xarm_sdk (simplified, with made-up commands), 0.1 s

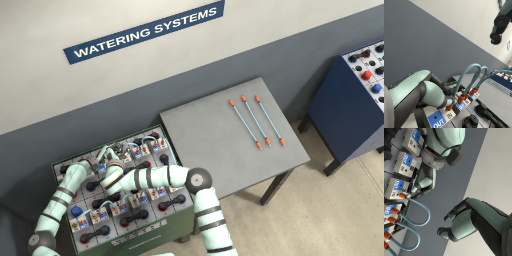R 617 11 1072, 54 -64 -54, 77 64 2, 9, tips 13 24 104, 13 55 105, 6 37 62. L 651 31 943, -15 -90 -40, -99 17 0, 0, tips 12 -30 106, 14 -46 106, 6 -38 52. Base. Camera 13 -87 2394, 43 -12 -90, -23 -97 2
right.set_servo_cartesian([616.7, 10.9, 1071.8, 178.4, 57.1, 128.5])
right.set_gripper_position(98)
right.move_thumb(12.8, 23.9, 104.4)
right.move_index(13.0, 55.1, 105.4)
right.move_middle(5.6, 36.5, 61.8)
left.set_servo_cartesian([651.0, 30.7, 942.6, 179.8, -66.4, -99.5])
left.set_gripper_position(0)
left.move_thumb(12.2, -30.0, 105.5)
left.move_index(13.9, -45.6, 106.2)
left.move_middle(5.8, -37.7, 51.9)
base.move(0.0, 0.0, 0.0)

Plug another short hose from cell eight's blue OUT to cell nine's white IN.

right.set_servo_cartesian([616.7, 10.7, 1071.5, 178.4, 57.2, 128.5])
right.set_gripper_position(100)
right.move_thumb(13.0, 23.5, 104.5)
right.move_index(12.5, 54.9, 105.6)
left.set_servo_cartesian([651.9, 29.7, 941.6, 179.8, -66.4, -99.6])
left.move_thumb(15.0, -57.2, 93.5)
left.move_index(18.5, -18.8, 93.2)
left.move_middle(5.7, -37.8, 51.8)
base.move(-0.1, 0.0, 0.0)
